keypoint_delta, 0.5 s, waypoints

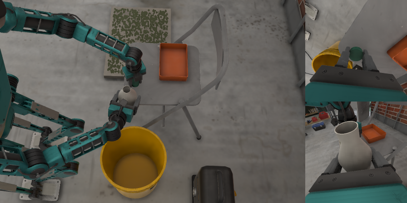R -78 1189 615, 25 37 89, 96 0 -27, 80. L -58 1283 744, -1 100 0, 90 1 43, 39. Camera 1807, 2 89 45, 100 -2 0

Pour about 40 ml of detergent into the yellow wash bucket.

R500499500509500497490500502 L500555504491499496509499505
